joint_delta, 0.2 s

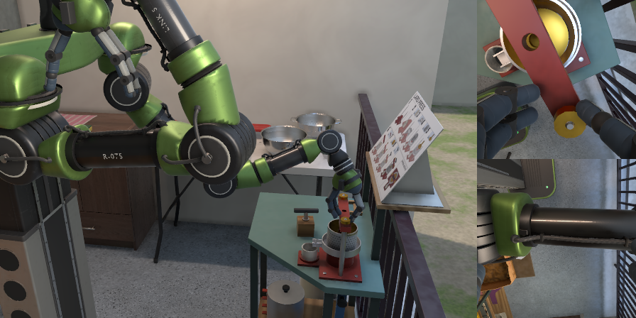R joints 6 91 122 4 108 -3, 239 -242 1569, 0 0 -100, 100 0 0, 126, tips 0 -75 146, 12 74 147, -12 74 147. L joints 18 34 79 28 -83 138, 693 360 1022, 0 0 -100, 88 -48 1, 33, tips 0 26 146, 12 -23 146, -12 -24 147. Torso joints 699. Base. Camera 631 -930 1762, -19 90 -40, 98 20 -1

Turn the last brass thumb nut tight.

R502502502501498499500 L461472549480496542499t500499500i500499500m500500500
